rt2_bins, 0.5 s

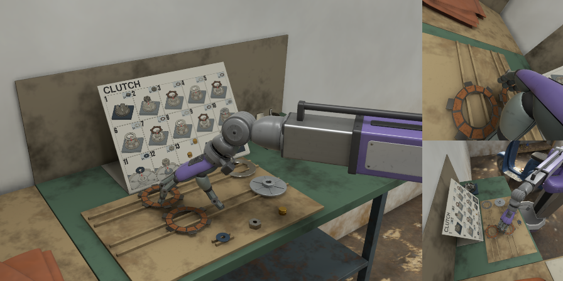R 546 496 54, 0 -1 -100, 58 81 -1, 93, tips 15 -24 115, 21 118 110, 4 119 114, -13 120 110, -29 114 89. Base. Camera -258 863 656, 80 -42 -44, -46 -89 1

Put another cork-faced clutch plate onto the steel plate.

0 123 136 123 128 129 128 0 128 128 128 128 128 128 128 128 128 128 128 128 128 128 128 128 128 128
